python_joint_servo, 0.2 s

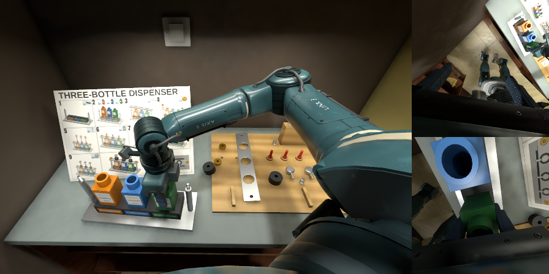R joints 82 38 -98 112 -101 81 -155, 399 -127 89, 0 0 -100, 77 -64 1, 50. L joints -10 140 49 90 -36 110 -142, 331 253 542, 0 0 -100, 0 -100 0, 110. Torso joints 464. Base. Head -35 41. Camera 98 -48 549, 61 -43 -66, -58 -82 0
right.servo_j([1.428, 0.669, -1.705, 1.952, -1.764, 1.411, -2.708])
right.gripper.move(0.050)
left.servo_j([-0.181, 2.450, 0.850, 1.577, -0.626, 1.926, -2.470])
left.gripper.move(0.110)
torso.move(0.464)
base.move(0.000, 0.000, 0.000)
head.move(-0.614, 0.721)

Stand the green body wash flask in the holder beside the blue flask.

right.gripper.move(0.064)
head.move(-0.611, 0.720)
